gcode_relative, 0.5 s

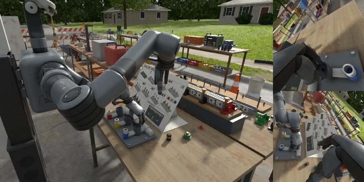R 462 -364 389, 0 0 -100, 58 81 0, 96, tips 17 -13 122, 29 106 123, 6 107 125, -18 107 121. L 464 -172 89, 4 3 -100, -50 86 0, 22, tips 17 -27 123, 25 -65 125, 6 -66 125, -13 -41 62. Base. Camera 4 -903 665, 49 78 -39, 85 -53 0

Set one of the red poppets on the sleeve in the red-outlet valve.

T2 G91 G1 X10.7 Y37.5 Z19.9 A0.0 B0.0 C1.4 S24.9
T2 M100 (thumb) 0.0 1.9 0.0
T2 M100 (index) 0.3 -1.3 0.0
T2 M100 (middle) 0.0 -1.8 -1.0
T2 M100 (ring) 0.3 1.2 3.3
